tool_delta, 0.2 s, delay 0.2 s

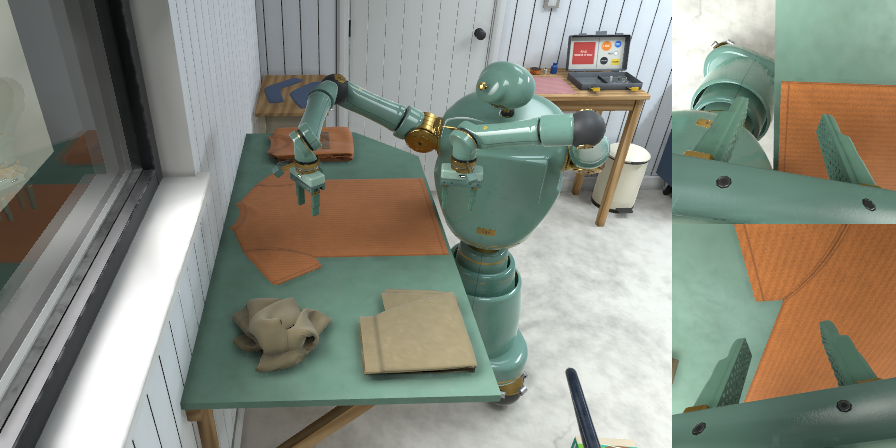R -80 845 1375, 1 100 1, -59 0 81, 63. L 349 837 1367, 0 100 0, -99 0 16, 63. Base. Camera 1039, 0 55 83, 100 0 0

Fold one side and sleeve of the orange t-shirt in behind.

R545493536501500526487 L486515538500500492487 B500500500
